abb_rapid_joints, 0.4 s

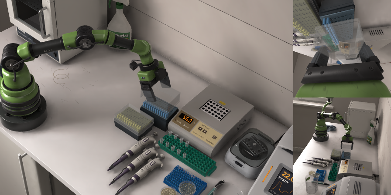R joints 42 68 44 -37 60 37, 337 -374 1039, 4 -42 -90, 99 10 0, 83. Camera -705 -1177 2239, 56 46 -68, 66 -75 4
MoveAbsJ [42.2,67.7,44.0,-37.4,59.5,37.1], vmax, fine, tool0;
g_MoveTo 83.3;

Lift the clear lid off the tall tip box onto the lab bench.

MoveAbsJ [35.9,50.3,83.7,-46.1,40.1,68.2], vmax, fine, tool0;
g_MoveTo 81.6;
